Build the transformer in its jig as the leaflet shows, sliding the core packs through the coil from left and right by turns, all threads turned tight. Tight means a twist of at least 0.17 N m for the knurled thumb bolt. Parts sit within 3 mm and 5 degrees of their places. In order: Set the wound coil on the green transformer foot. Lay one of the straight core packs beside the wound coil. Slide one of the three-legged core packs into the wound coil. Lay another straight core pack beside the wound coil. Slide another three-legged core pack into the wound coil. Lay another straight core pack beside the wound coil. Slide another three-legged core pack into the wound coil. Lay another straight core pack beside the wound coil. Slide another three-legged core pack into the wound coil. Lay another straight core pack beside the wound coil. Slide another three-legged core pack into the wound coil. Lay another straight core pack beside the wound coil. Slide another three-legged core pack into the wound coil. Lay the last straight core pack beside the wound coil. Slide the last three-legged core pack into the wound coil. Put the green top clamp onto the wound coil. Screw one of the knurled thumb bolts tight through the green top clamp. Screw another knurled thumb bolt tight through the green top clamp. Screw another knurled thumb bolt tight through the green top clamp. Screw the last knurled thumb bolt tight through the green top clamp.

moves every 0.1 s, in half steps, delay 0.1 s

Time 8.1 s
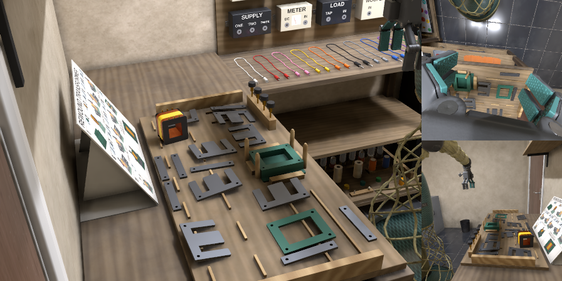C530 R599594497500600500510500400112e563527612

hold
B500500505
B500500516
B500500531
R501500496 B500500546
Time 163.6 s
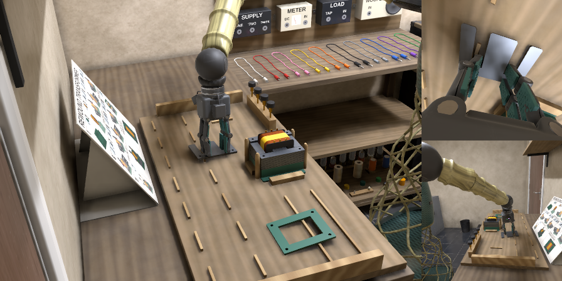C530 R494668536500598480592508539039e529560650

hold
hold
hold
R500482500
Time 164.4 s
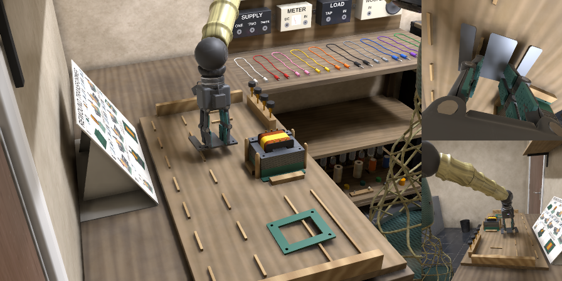C530 R495658535501598480592507538039e530557652

R546424456503504497500
R560444444503504497500
R570458436503504497500e501472455
R572470433501504499500
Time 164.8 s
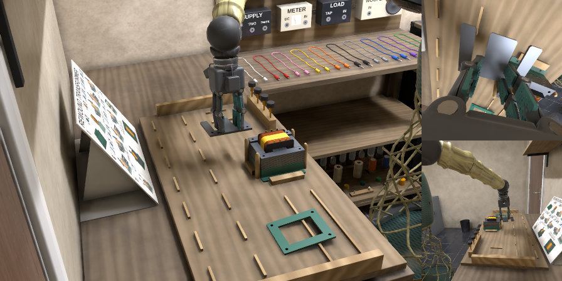C530 R506644525502598481593505536039e532547647

R572478433500504497500
R575480431500504497500
R575480431501504496500
R575482431
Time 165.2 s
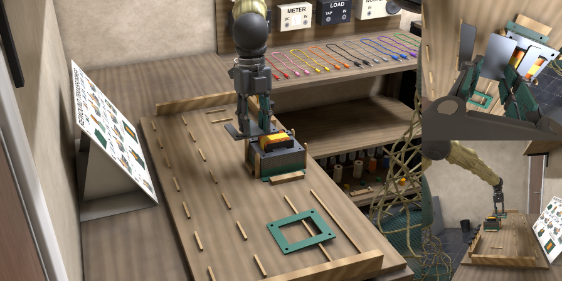C530 R524639508503598482595503532039e533540631

R575488431501504499500
R570510436501504499500e503494429
R564532442500504497500
R545554460500502497500
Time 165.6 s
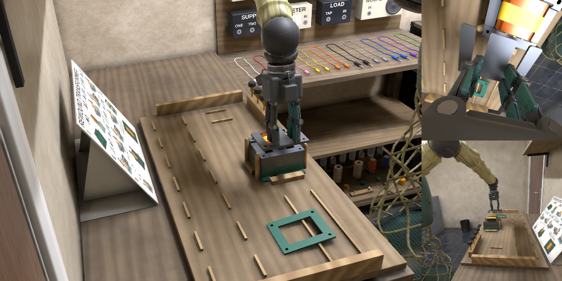C530 R537640495504598483595501530039e534538619

R526562478500502497500
R511550491
R501532499
R500514500
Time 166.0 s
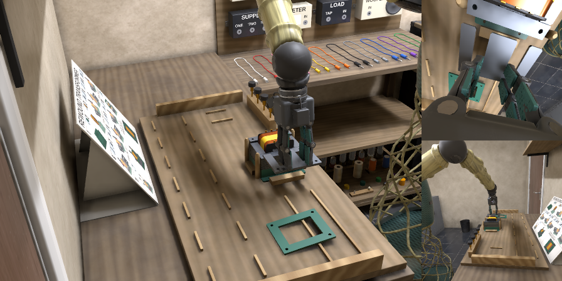C530 R543652491506598482596500529039e533542609

hold
R501498501501500501500
hold
R500498503
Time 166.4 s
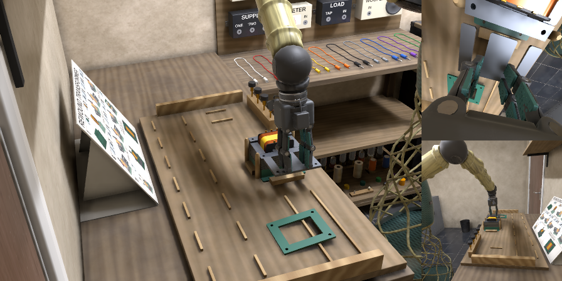C530 R543653491505598483596500528039e533543608

R498498509
R495498517
R495500523
R495500523
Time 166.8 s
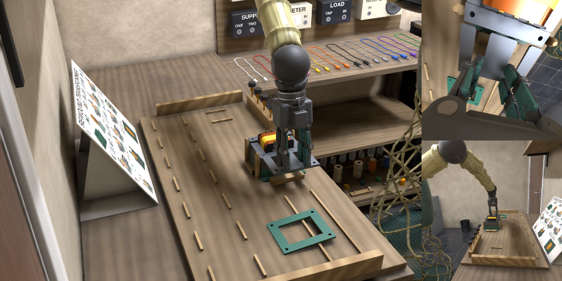C530 R542653494505598483596500528039e532543611

R494500521
R494500519
R495500520
R494500521
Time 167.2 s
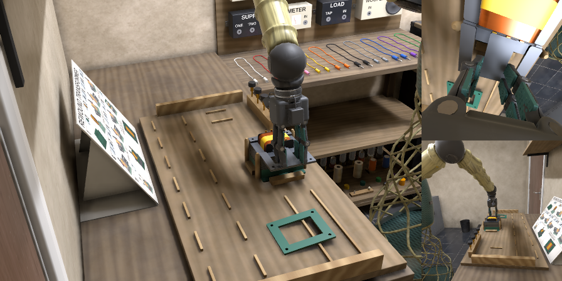C530 R541654498505598483596500528039e532543615

R491498527
R491500530
R493500529
R495500523
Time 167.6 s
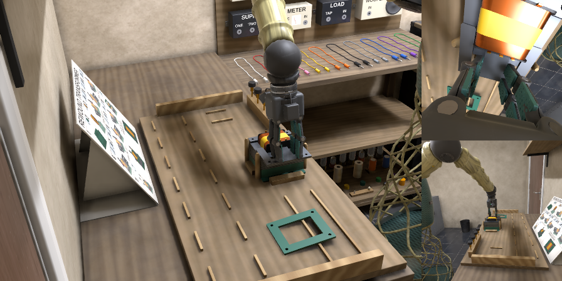C530 R539653504505598483596500528039e532543620

R498500511
hold
hold
R500502500501500501510
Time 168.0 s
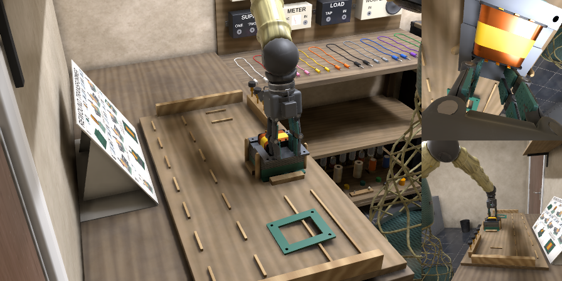C530 R538653506506598483596500528039e532543623

R500502500501500501507
hold
hold
R500498500
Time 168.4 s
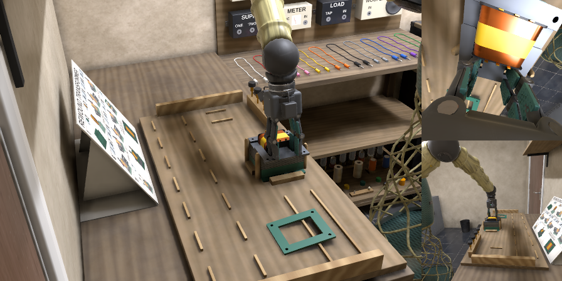C530 R538654506505598483596500528047e532542623

R501490499
R503482494
R509482476509500502500
R514490456519500506500e511484417
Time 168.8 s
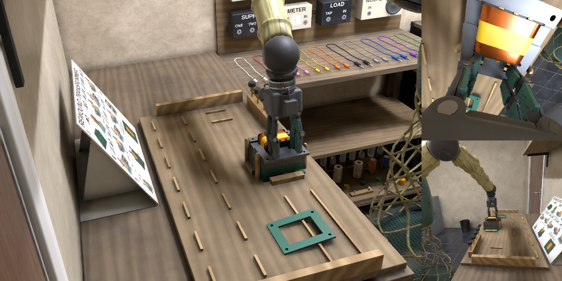C530 R538651505505599484596500528047e532541623

R518502443523500508500e514488396
R515514448521500506500
R509532470513500504500
R502550491
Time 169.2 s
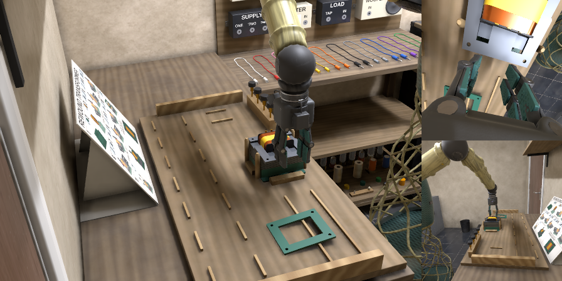C530 R542654494500600500596500528046e535540600

R501558499
R501554499
R502534504
R498510511
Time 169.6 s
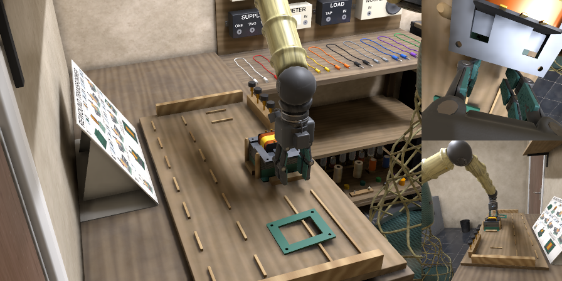C530 R542665494501600500596499528047e534544597

R492498523
R491498530
R491500527
R495500520
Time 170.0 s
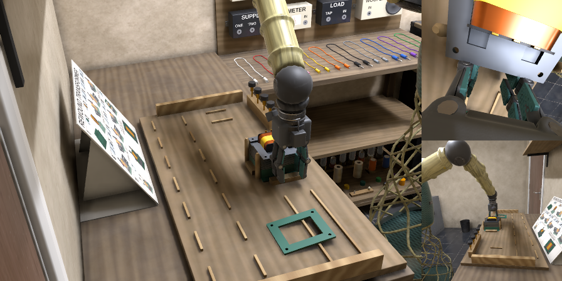C530 R540665500500600500596500528047e533544602

R498500514
R496500513
hold
hold
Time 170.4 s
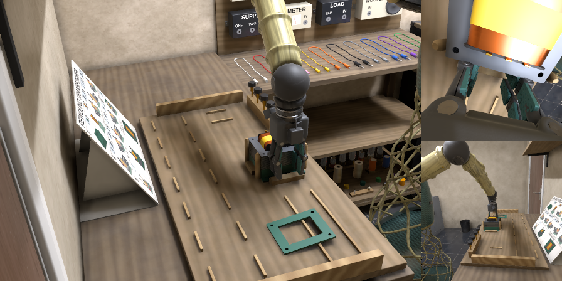C530 R539665502500600500596500528047e533544604

R501496484500492500500
R504492466500480500540
R505494447499462499540
R503498435497448500540
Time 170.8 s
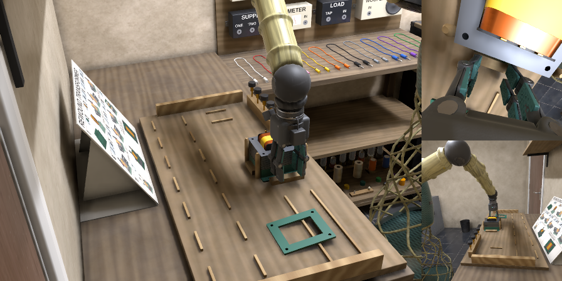C530 R540664497501600500592500539050e533544601

R501500431496440499540
R501500431497438497529
R501500431497438497500
R502500433497438497500
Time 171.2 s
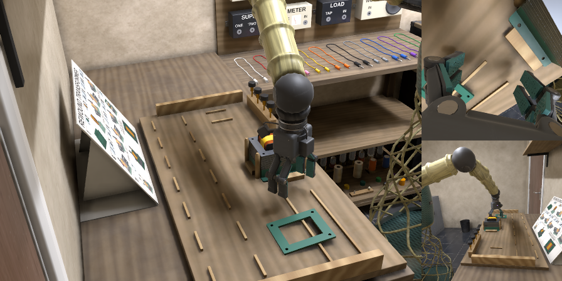C530 R540664482503600498566499575107e533551592

R502500433496440496500
R502500433497440497500
R502500433497440497500
R502500433497440497500
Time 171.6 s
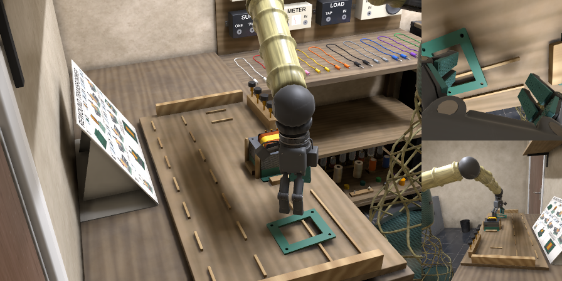C530 R540664468507600499525499597111e534560581

R500498435498440496500
R502500439500442497500
R501500452499454499500
R501500466499468499500
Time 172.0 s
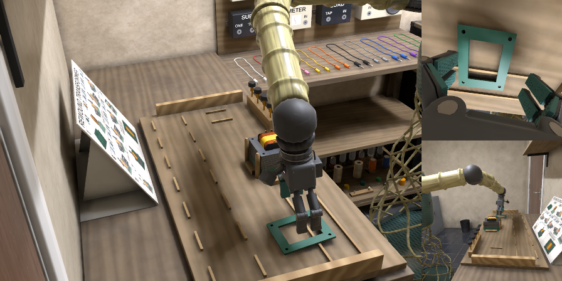C530 R540664454510599502481500598111e538568568

R499498483500484500500
hold
hold
hold
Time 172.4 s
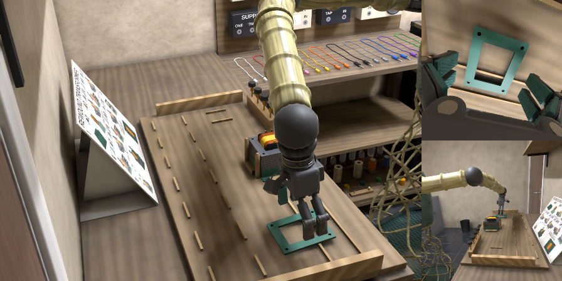C530 R540664450510599503471500596111e540571563

hold
R500514500
R499528501
R499532501
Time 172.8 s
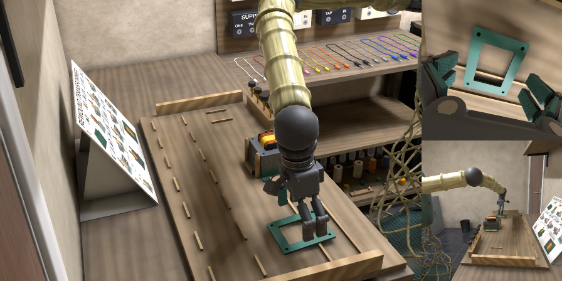C530 R540666451510599503471500596111e540571563

R499526499
R501522499
R500518500
R500510500
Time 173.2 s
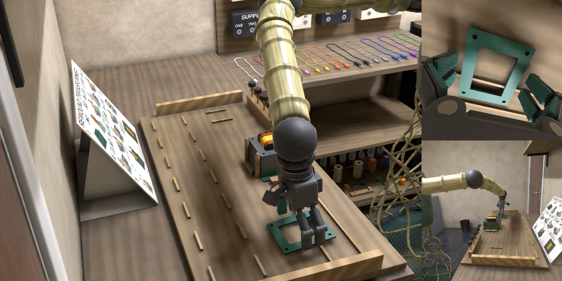C530 R540672451510599503471500596111e540575562

hold
R503498500500500500478
hold
R500500500
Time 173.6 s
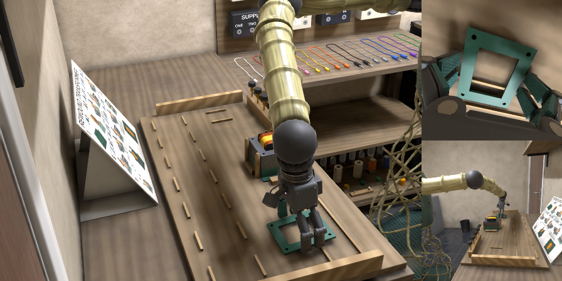C530 R540672451510599503471500596100e540576562

hold
hold
hold
R499486513
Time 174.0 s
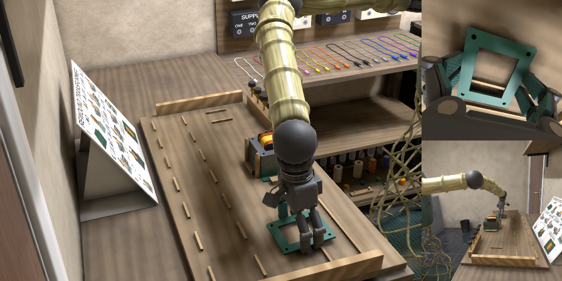C530 R540672451510599503471500596100e540576562

R497470530501500501500
R495454558502500504500
R495448582503500506500
R493450597504500504500e472452586
